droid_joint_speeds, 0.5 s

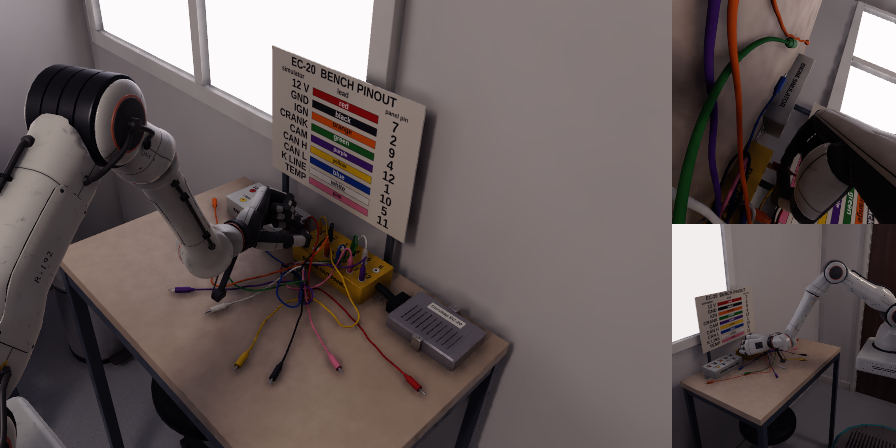R joints -26 51 102 37 -59 -75, 807 229 73, 84 -47 -28, 48 88 -1, 0, tips 25 53 154, 26 79 156, 9 64 89, -14 61 79, -32 60 72. Torso joints 582. Base. Camera 66 -432 778, 65 51 -57, 65 -76 6

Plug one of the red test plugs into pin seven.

[0.09, -0.23, -0.02, -0.26, 0.70, 0.06, 0.98, 0.000, -0.007, 0.000, 0.000, 0.008, 0.000, 0.000, -0.001, 0.006, 0.000, -0.004, 0.005, 0.001, -0.002, 0.005, 0.000, 0.000, 0.000, 0.000]
